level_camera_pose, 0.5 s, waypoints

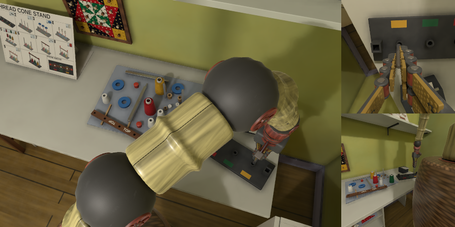R 281 965 359, 0 100 0, -80 0 60, 6. Base. Camera 1931, -4 87 49, 100 4 0
R570741340500600500420500560006 B500500500

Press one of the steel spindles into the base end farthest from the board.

R570746341500600499420501560000
